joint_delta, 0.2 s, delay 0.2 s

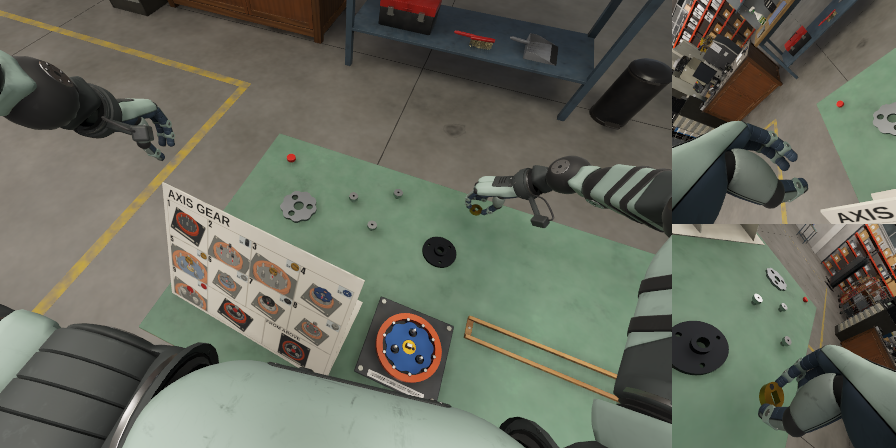R joints 104 24 5 63 -34 -36 -72, 580 -240 102, 0 0 -100, 33 95 1, 14, tips 13 21 104, 14 56 105, 5 38 52, -8 36 47. L joints 167 79 42 125 83 4 -39, 420 381 337, 0 0 -100, -99 -17 0, 18, tips 12 -23 105, 20 -54 105, 5 -54 105, -8 -34 55. Torso joints 801. Base. Head 12 60. Camera 122 14 716, 48 10 -87, 21 -98 0

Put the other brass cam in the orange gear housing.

R500501500499500500500486t501510498i501491498m500500500r500500500 L500499500500499500501501t500500500i500500500m500500500r500500500 B480522399 E500500
